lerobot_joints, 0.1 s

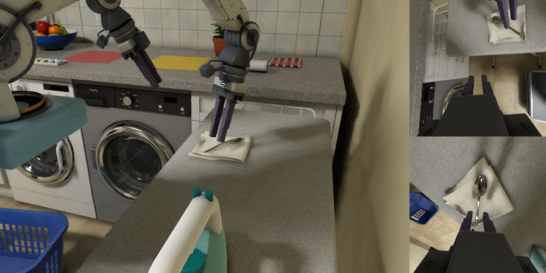R joints 33 54 86 2 55 5, 648 -418 922, -21 17 -96, -63 -78 0, 24. L joints -40 44 89 15 20 -60, 729 -218 1019, 30 -36 -88, -96 -11 -27, 18. Torso joints 795. Camera -81 -620 1272, 86 28 -42, 31 -95 0
{"right_j1.pos": 33.1, "right_j2.pos": 54.4, "right_j3.pos": 85.9, "right_j4.pos": 1.6, "right_j5.pos": 55.4, "right_j6.pos": 4.7, "right_grip.pos": 30, "left_j1.pos": -39.8, "left_j2.pos": 44.0, "left_j3.pos": 88.9, "left_j4.pos": 15.0, "left_j5.pos": 20.2, "left_j6.pos": -59.6, "left_grip.pos": 22, "t1.pos": 795.0}

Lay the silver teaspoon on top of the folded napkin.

{"right_j1.pos": 33.1, "right_j2.pos": 46.6, "right_j3.pos": 89.0, "right_j4.pos": 1.5, "right_j5.pos": 60.2, "right_j6.pos": 4.8, "right_grip.pos": 30, "left_j1.pos": -39.8, "left_j2.pos": 44.0, "left_j3.pos": 88.9, "left_j4.pos": 15.0, "left_j5.pos": 20.2, "left_j6.pos": -59.6, "left_grip.pos": 22, "t1.pos": 795.0}
